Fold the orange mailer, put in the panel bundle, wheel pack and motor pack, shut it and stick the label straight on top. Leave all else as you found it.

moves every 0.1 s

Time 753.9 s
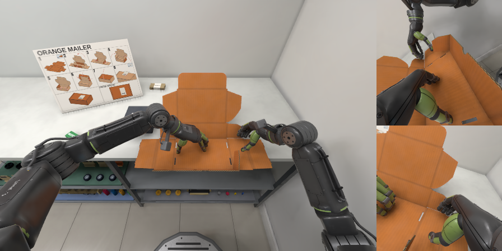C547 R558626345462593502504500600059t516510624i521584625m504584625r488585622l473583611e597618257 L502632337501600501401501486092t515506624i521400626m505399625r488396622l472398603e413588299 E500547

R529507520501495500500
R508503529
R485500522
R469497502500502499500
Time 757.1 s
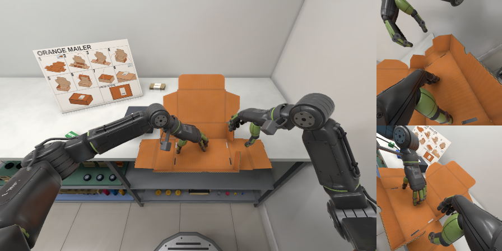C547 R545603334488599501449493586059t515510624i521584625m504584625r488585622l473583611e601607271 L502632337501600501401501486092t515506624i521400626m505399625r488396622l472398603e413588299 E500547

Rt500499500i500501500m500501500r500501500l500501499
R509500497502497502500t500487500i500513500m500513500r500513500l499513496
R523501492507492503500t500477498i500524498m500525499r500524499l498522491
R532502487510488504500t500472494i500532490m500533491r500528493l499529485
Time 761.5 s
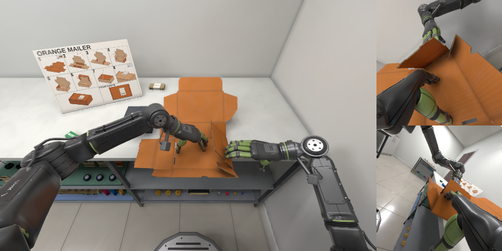C547 R551631322457590508411456512096t515464607i521628608m505629608r487631604l470624584e596620248 L501632338501600501401501485092t514507624i521400626m504400625r488396622l472398603e412589299 E500547

R511492502498499495500i499505497m498502501
R523485504498498494500i499505497
R532481505499497494500i500500501m499502500
R533478507499495494500m500500499
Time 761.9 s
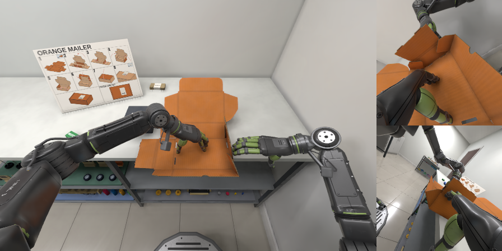C547 R559627322462592505408462511096t515464607i520632605m503631609r487631604l470624584e602615252 L502632337501600501401501486092t515506624i521400626m505399625r488396622l472398603e413588299 E500547

R531475509499494494500i501498502e523472521
R529471511499493492500e527464522
R527468512500493490500i500499500e529457522
R522463513500493488500e526452524 L497499500499498501500
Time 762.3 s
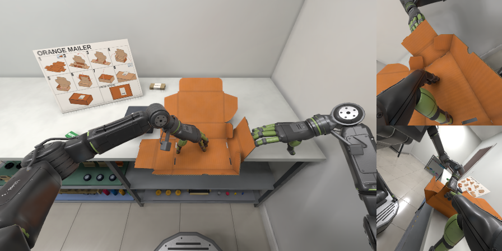C547 R575613327474597501403474500096t515464607i521630607m504630608r487631604l470624584e613600262 L502632337501600501401501486092t515506624i521400626m505399625r488396622l472398603e413588299 E500547

R515458514500492487500e518451528 L498481500499496501500
R502456516501491486500e508454532 L499468500498492500500t500502500m500499500
R487458515502491486500e499459534 L497466496497487499500t500502500i500497499m500499500
R471469513504491487500e493467532 L494472493497485499500
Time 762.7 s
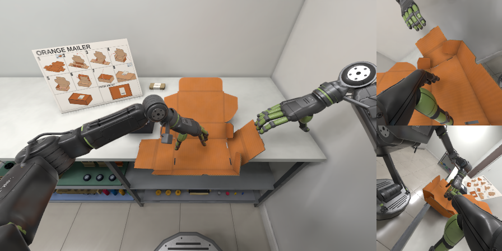C547 R577596333494600499401494488096t515464606i521630607m504630608r487631604l470624584e617580274 L501622336501600498404500474096t515509624i521399626m504397625r488396622l472398603e411584299 E500547

R457483513505491487500e487476531 L492475493497483499500
R451495513506491488500e479488532 L491478493497483499500
R451501514506491489500 L489480493497483498500
R454506515506491491500 L486485492496484497500
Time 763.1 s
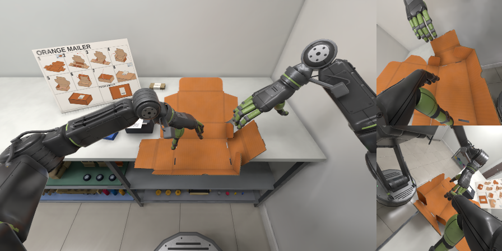C547 R559592340513599508404514475096t515464606i521630607m504631608r487631604l470624584e609573289 L498612333504600494413501450096t515510624i521399626m504396625r488396622l472398603e406581298 E500547

R456511516506492493500 L482491491495484495500e480497488
R458517518505492494500 L479496489495485494500
R460521519505492495500 L477499488495486493500
R463523519505492496500 L477501488494486492500
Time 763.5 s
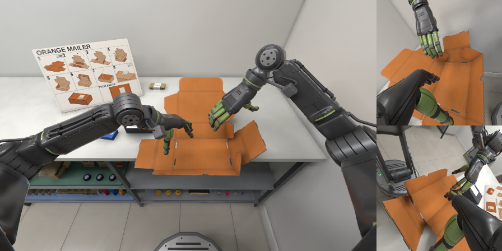C547 R541600349521596517410526465096t515464606i521630607m504631608r487631604l470624584e595574300 L490610329515598489428503431096t515510624i521399626m504396625r488396622l472398603e396581290 E500547

R465525518504492496500 L476503487493486492500
R473529514503494497500 L476503487494486491500
R486534507503497499500 L476503488494486491500
R496527501 L483502491495490494500
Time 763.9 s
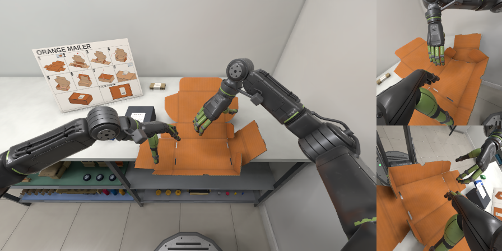C547 R530613355524594523415532458096t515464606i521630607m504631608r487631604l470624584e585578304 L480611323531594485445504417096t515510624i521399626m504396625r488396622l472398603e385582277 E500547

R500511499 L494500495498496498500
hold
hold
hold
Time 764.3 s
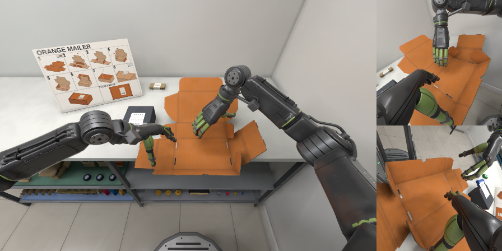C547 R529616355523594524415532458096t515464606i521630607m504631608r487631604l470624584e584580303 L478611323533593484448504415096t515510624i521399626m504396625r488396622l472398603e383581275 E500547

R500499499
hold
L501499499
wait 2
R501501500500499500500 L500500498500499500500t500499501m500501500r500501500l500501500
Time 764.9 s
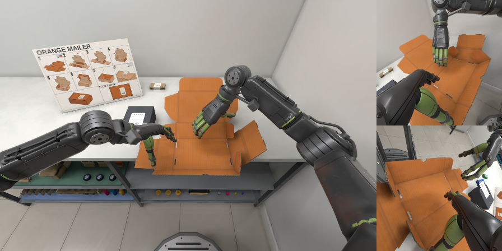C547 R529616355523594524415532458096t515464606i521630607m504631608r487631604l470624584e584580303 L478611323533593484448504415096t515510624i521399626m504396625r488396622l472398604e383582275 E500547

R503510503500498500500 L492501494498495497500t500487501i500509500m500512500r500512500l501509504
R504519505499498501500 L484502490496491494500t500488501l500505503
R502518496500501500500 L480503489495489493500t500490500i500509499m500511500r500511500l500502501
R499511485501505498500 L480504489495488493500i500508499m500510500r500510500l500506502
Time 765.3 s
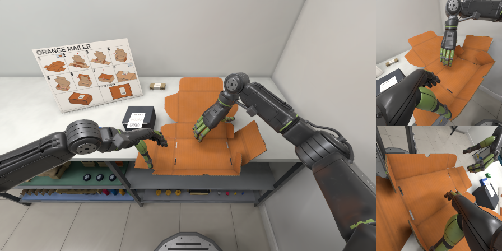C547 R530623355524594523415532458096t515464606i521630607m504631608r487631604l470624584e584583302 L472613319543589484461502408071t515496627i521410626m504410626r488409622l472404606e378580266 E500547

R497506479502508497500 L481503488495488493500i500503500m500505500r499505500l500510503
R496504478501509498500 L483503488496490494500t500498498i500505500m500504500r499504500
R497506479500507499500t501500500e510505492 L489501493497494496500t500501500r500502500
R498509480500506500500 L497500498499498499500t500485500i500511499m500507499
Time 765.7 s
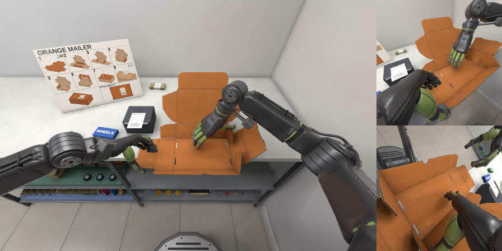C547 R529625347530593523412536469096t515463605i521630607m504631608r487631604l470624584e589586300 L466614316551585486473500404064t515495625i521416625m504416626r487415622l472413609e372575256 E500547

R499511481499505500500 Lt500496500i500502500m500501500
R499512482499504500500t501501501 Lt501481498i500508499m500505499
R500512489499503501500 Lt500503499i501495500m500498500
R501511496t498502502
